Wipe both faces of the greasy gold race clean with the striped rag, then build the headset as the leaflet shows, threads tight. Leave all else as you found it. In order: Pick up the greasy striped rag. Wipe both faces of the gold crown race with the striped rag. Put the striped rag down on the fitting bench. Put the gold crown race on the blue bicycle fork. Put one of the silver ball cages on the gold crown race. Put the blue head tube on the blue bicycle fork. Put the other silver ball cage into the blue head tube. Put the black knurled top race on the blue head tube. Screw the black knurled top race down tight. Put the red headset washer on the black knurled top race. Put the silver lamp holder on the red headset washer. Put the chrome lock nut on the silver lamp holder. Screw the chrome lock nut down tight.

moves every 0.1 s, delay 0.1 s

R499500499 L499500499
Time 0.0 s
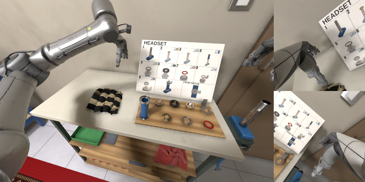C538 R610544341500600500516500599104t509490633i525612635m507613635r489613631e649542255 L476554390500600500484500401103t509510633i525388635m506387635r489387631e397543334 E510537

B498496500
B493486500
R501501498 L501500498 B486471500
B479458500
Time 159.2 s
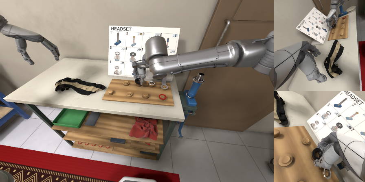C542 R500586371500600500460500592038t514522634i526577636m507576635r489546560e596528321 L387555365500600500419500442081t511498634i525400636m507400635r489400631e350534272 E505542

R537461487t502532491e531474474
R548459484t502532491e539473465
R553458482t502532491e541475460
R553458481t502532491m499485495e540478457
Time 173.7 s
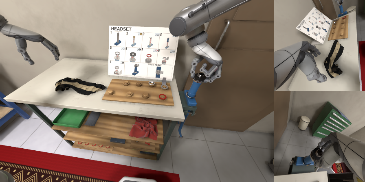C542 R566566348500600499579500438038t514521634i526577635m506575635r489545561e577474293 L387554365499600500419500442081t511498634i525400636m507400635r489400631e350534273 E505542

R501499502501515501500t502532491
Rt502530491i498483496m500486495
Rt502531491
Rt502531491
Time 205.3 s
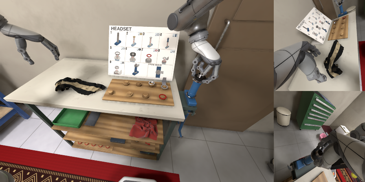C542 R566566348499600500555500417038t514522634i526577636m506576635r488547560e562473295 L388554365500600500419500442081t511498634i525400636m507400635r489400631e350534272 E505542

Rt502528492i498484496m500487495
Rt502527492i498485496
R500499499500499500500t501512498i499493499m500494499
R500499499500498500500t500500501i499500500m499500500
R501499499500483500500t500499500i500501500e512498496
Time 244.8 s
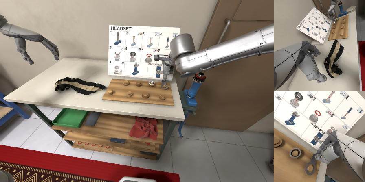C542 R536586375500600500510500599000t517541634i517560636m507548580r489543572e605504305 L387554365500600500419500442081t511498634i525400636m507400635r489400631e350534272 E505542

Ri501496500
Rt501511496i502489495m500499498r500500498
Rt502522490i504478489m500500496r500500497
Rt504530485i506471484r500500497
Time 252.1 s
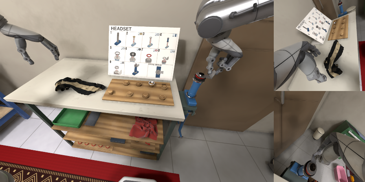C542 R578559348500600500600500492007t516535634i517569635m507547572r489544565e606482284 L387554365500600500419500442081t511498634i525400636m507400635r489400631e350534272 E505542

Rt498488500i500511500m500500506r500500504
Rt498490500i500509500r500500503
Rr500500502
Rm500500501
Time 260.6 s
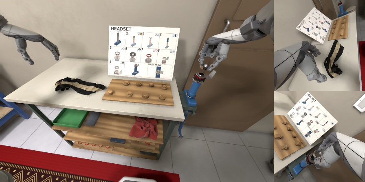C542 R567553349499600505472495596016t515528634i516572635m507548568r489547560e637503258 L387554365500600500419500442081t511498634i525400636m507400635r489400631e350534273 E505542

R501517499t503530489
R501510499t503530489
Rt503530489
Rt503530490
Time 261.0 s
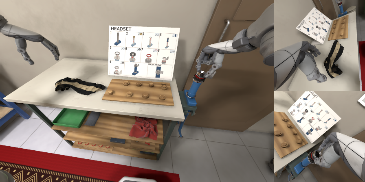C542 R567560349499600505472495596016t515528634i517571635m507548568r489547560e638505259 L387554365500600500419500442081t511498634i525400636m507400635r489400631e350534273 E505542

Rt503530489
Rt503530489
Rt503530489
R501501500t503530489
R501502500500510500500t503530489
R501502499500529500500t503531490e490489514
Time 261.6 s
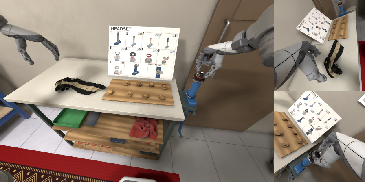C542 R567560349499600505476495597016t515528634i517571635m507548568r489547560e638505260 L387554365500600500419500442081t511498634i525400636m507400635r489400631e350534273 E505542

R501502499500544500500t503531490
R501502499500550500500t503530490
R501502499500551499500t503531489e464471538
R500502499500551499500t503531489
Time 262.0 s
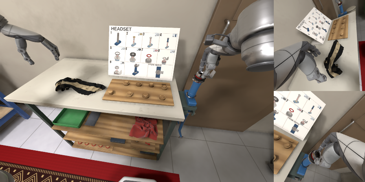C542 R567561349500600505531496595016t515528634i517571635m507548568r489547560e633500267 L387554365500600500419500442081t511498634i525400636m507400635r489400631e350534273 E505542

R500502498500551499500t503531489e452469539
R500502499500550499500t503531489
R500502499500540498500t503531489
R500502499499521498500t503531489
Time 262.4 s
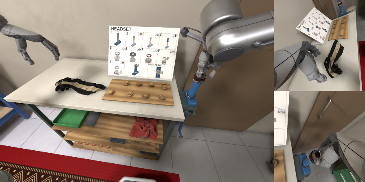C542 R567561349503600503585495553016t515528634i517571635m507548568r489547560e615488281 L387554365500600500419500442081t511498634i525400636m507400635r489400631e350534273 E505542

R501502498t503531489
R502502498500501500500t503531489
R501502499t503531490
Rt503531489
Rt501516496i502485496
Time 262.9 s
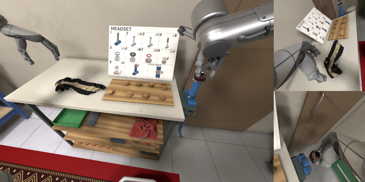C542 R567561348505600503590495543016t515528634i517571635m507548568r489547560e610486285 L387554365500600500419500442081t511498634i525400636m507400635r489400631e350534273 E505542

R500502500t500499500i500499500
R499502500497486498500i500501500
R499502501494463496500e520509486
R500502500494446495500t500499500i501500500
R501501498497439497500
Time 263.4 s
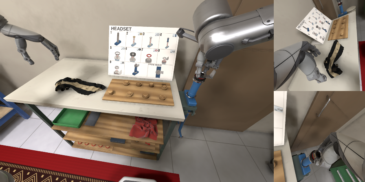C542 R566561349507600500578495562019t514526634i516574635m507548568r489547560e613487283 L387554365500600500419500442081t511498634i525400636m507400635r489400631e350534272 E505542

R501501497499438500500t499496500i500503500m500500501e551533456
R502500497500438501500t499496500i499506500m500499506r500498505
R502500497501440501500t499497500i499505500r500497507
R502500498501445501500m500500506r500497507e524521467
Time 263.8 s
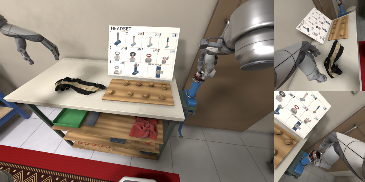C542 R566561349510599503504496600024t514522634i517577636m507548569r489546561e632499268 L387554365500600500419500442081t511498634i525400636m507400635r489400631e350534273 E505542

R502500499501449502500t500501500m499500506r500499506
R501500499500452502500m499500506
R501500500500454502500r500500503e504510505
R501499500501461502500m500500502e503513513
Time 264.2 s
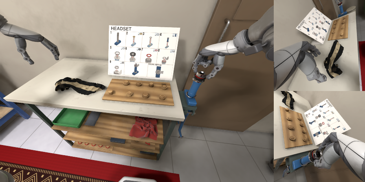C542 R567561349504600509430496571026t514522634i516580636m506547579r489544570e639506259 L387554365500600500419500442081t511498634i525400636m507400635r489400631e350534273 E505542

R500499499500477502500
R500500498500491501500
hold
hold
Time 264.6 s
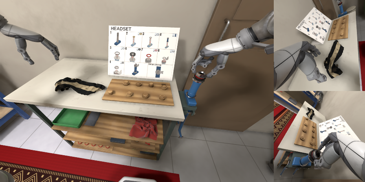C542 R566561349500599510413495549026t514522634i516580636m507547580r489543571e639509261 L387554365500600500419500442081t511498634i525400636m507400635r489400631e350534272 E505542

R500500499500501500500t500503500i500496500m500500501
R500500499500502500500t501505500i500494500
R499500499500503500500i500494500
R500501499500506500500t501504500i500494500
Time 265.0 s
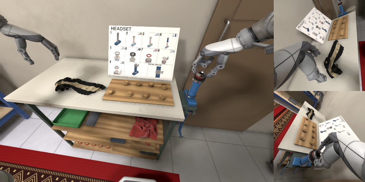C542 R566561349500599510414495550021t514525634i516576636m507547580r489543571e639509261 L387554365500600500419500442081t511498634i525400636m507400635r489400631e350534273 E505542

R500501499500521500500t500501500i500498500
R500501499500537500500t501510498i501490498m500500499r500500499
R498501498500547500500t502521494i503479493m500500496r500500497
R498501499501550500500t503530490i505470488
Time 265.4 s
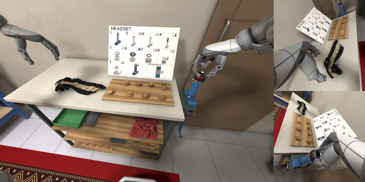C542 R566561349503600509430496572018t515526634i516574636m507547580r489543571e640508259 L387554365500600500419500442081t511498634i525400636m507400635r489400631e350534273 E505542

R499501500501552500500t503528490i505470488m500500496r500500497
R499500499501557500500t503530490i504470489m500500497r500500497e477480534
R498500499501561500500t503529490m500500497r500500497
R497500500501563499500t503529490i499470488m500500497r500500497e454467551
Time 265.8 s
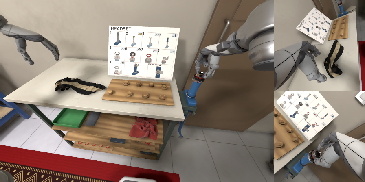C542 R567561349508600504497496600014t515529634i523572635m507547575r489544567e635504266 L387554365499600500419500442081t511498634i525400636m507400635r489400631e350534273 E505542

R497500501500563499500t504530490m500500497r500501497
R497500501500563499500t503530489i494472488m500500497r500501497e441469548
R496500502500559498500t503530489i488477490m500500497r500501497
R497500501499539498500t503530489i491475489m500501497
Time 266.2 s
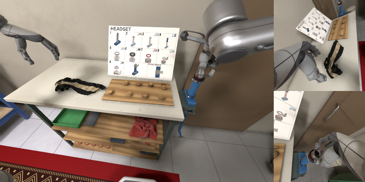C542 R567561349508600497575496566014t515528634i530568635m507547571r489544563e617493285 L387554365499600500419500442081t511498634i525400636m507400635r489400631e350534273 E505542

Rt502529490i503470488r500501498
Rt500527491i504468487m500501498
R500500498500500499500t498524493i503471489m500501499r500502499
Rt498526491i505469487
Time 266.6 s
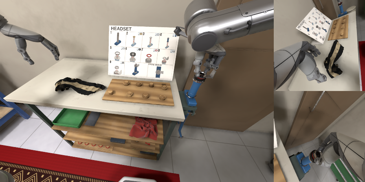C542 R566561349507600494593495537015t515529634i516572635m507548568r489546561e607489291 L387554365500600500419500442081t511498634i525400636m507400635r489400631e350534272 E505542

R500499498t497528490i506467486
R501500498500500500500t495527490
Rt494527490
Rt493528490
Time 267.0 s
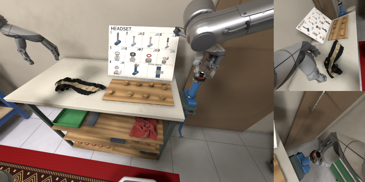C542 R566561349508599494593495536016t515528634i517572635m507549568r489547560e607489291 L387554365500600500419500442081t511498634i525400636m507400635r489400631e350534272 E505542

R500500499t492528490
R501501499500500500500t491528490
Rt490528490
Rt490528490
Rt490529490
Rt493527491i503470488
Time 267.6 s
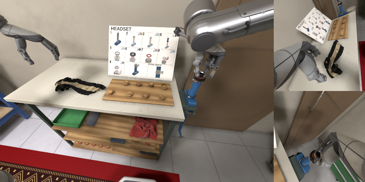C542 R567561349508599494593495536016t515527634i518571635m507549568r489547560e608489291 L387554365500600500419500442081t511498634i525400636m507400635r489400631e350534272 E505542

R500500498500499500500t494513497i501485496
R499499498500498500500t500500499i499500500
R499500500500482500500t500499500i496501500
R499500498500459500500t500499500
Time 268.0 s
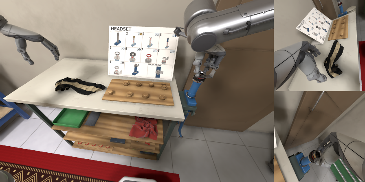C542 R566561349508599494592495539018t515527633i519573636m507549568r489547560e609490290 L387554365500600500419500442081t511498634i525400636m507400635r489400631e350534272 E505542

R500500497500443501500t500499500i500500499e548521465
R501501496500437501500t500499500i500499499
R501501497501436501500t499496500i499502499m500500501r500499501
R501501497501436501500i498504500m500499506r500498505e545531449
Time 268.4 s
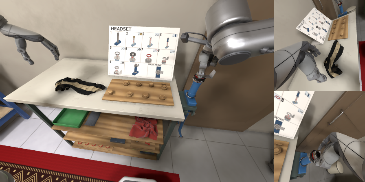C542 R566561349511599500537496593021t514525633i519575635m507549568r489547560e629500275 L387554365500600500419500442081t511498634i525400636m507400635r489400631e350534273 E505542

R502500498501439501500i498505500r500497507
R502500498501443502500t500499500i499503500m500500506r500497507
R502500499500446502500i499501500m500500506r500499506
R503500500500450502500m500499506
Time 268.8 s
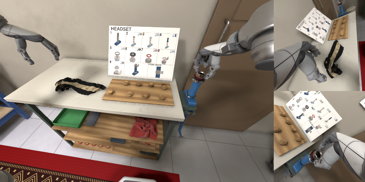C542 R566561348508599507465496594026t514522634i517580635m507548574r489544567e638507262 L387554365500600500419500442081t511498634i525400636m507400635r489400631e350534273 E505542

R502500500500452502500
R501500499501463502500m500500502r500500501e501509511
R499499499501480502500m500500501
hold
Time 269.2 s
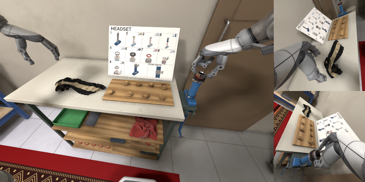C542 R566561349501599511415495553026t514521634i516580635m507547579r489544571e640511261 L387554365500600500419500442081t511498634i525400636m507400635r489400631e350534273 E505542

hold
hold
R501501499499501500500t500503500i500497500
Rt501504500i500496500
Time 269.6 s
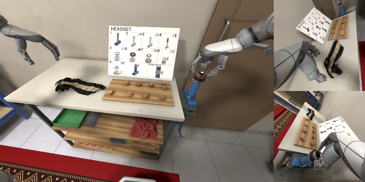C542 R566561349499599511413494549026t514521634i516580635m507547580r489543571e641512262 L387554365500600500419500442081t511498634i525400636m507400635r489400631e350534272 E505542

R501501499500502500500i500495500
R501501499500506500500t501503500i500495500
R501501499500522499500i500495500
R500501499500538499500t500502501i499500500
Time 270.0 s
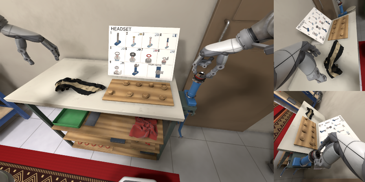C542 R566561349500600510417495555019t515526634i516575636m507547580r489543571e641511261 L387554365500600500419500442081t511498634i525400636m507400635r489400631e350534272 E505542

R498501498501547500500t500503501
R498501499501551500500t500508499i501489498m500500499
R499501500501555500500t501519495i503478494m500500497r500500497
R499501501501559500500t502528489i505468488m500500496e476481538
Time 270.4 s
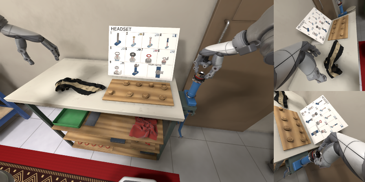C542 R566561348506600507459496591017t515528635i516575636m507547580r489543571e640510262 L387554365500600500419500442081t511498634i525400636m507400635r489400631e350534273 E505542

R499500500501562500500t503528490i505470489r500500497
R500500500501563499500t503531489i506469489m500500497r500500497e455469552
R500500500500563498500t503530489m500500497r500500497
R499500500500563498500t503531489i500470488m500500497r500500497e443470547
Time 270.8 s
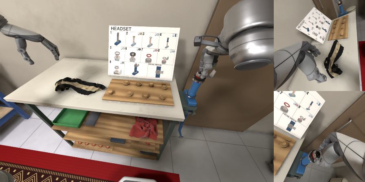C542 R567561348509600500551496586014t515528634i529569635m507547575r489543567e623499282 L387554365499600500419500442081t511498634i525400636m507400635r489400631e350534273 E505542

R497500501499557498500t503531489i487476489m500500497r500501497e440464534
R496500502500536498500t503531489i485478490m500500497r500501497
R498500501500515499500t503530490i492473489m500500497r500501497e478486507
Rt501528490i505467487m500500497
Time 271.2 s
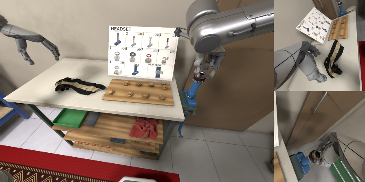C542 R567561349508599494592495538014t515529634i516573635m507547571r489544563e608489290 L387555365500600500419500442081t511498634i525400636m507400635r489400631e350534272 E505542

Rt499527490i504465485m500501498r500501498
R500500500t499527491i498469487m500501498
R500501499500500500500t497525492i500471489m500501499r500502499
Rt496525492m500501499
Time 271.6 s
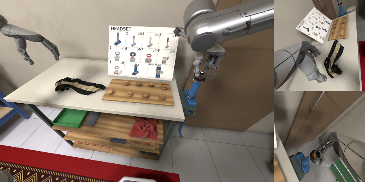C542 R566561349508600494593495537015t515528634i516572635m507548568r489545561e607489290 L387554365500600500419500442081t511498634i525400636m507400635r489400631e350534272 E505542

Rt495526491i506469487
Rt493525491i506468487
Rt492525491
Rt494516496i504480494
R500499497499499500500t499503500i501497500
